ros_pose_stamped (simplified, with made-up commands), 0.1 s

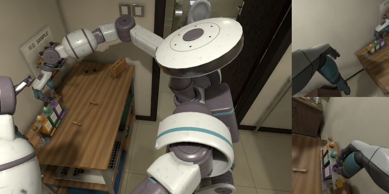R 869 -128 1006, 0 0 -100, 49 87 0, 15, tips 21 38 153, 35 73 155, 9 74 154. L 608 307 1306, 0 0 -100, -100 0 0, 119, tips 22 14 152, 30 -130 154, 6 -130 154. Base. Camera 157 497 1761, 14 -70 -70, -98 -20 1
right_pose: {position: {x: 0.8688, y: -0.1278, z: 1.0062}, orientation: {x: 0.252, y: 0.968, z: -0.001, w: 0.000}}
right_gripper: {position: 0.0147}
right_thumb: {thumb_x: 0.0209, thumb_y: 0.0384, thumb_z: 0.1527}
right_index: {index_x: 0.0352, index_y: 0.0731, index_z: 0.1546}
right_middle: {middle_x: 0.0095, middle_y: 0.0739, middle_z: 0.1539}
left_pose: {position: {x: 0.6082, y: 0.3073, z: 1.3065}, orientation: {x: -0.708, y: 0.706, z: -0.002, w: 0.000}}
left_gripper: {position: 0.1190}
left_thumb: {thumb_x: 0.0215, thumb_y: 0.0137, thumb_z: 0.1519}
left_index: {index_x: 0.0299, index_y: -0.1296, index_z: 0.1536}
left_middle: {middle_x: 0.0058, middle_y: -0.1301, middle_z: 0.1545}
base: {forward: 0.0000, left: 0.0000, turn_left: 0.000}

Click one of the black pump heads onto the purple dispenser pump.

right_pose: {position: {x: 0.8687, y: -0.1279, z: 1.0063}, orientation: {x: 0.253, y: 0.968, z: -0.002, w: 0.000}}
right_gripper: {position: 0.0057}
right_thumb: {thumb_x: 0.0209, thumb_y: 0.0375, thumb_z: 0.1527}
right_index: {index_x: 0.0362, index_y: 0.0731, index_z: 0.1546}
right_middle: {middle_x: 0.0101, middle_y: 0.0739, middle_z: 0.1540}
left_pose: {position: {x: 0.6076, y: 0.3070, z: 1.3066}, orientation: {x: -0.708, y: 0.706, z: -0.002, w: 0.000}}
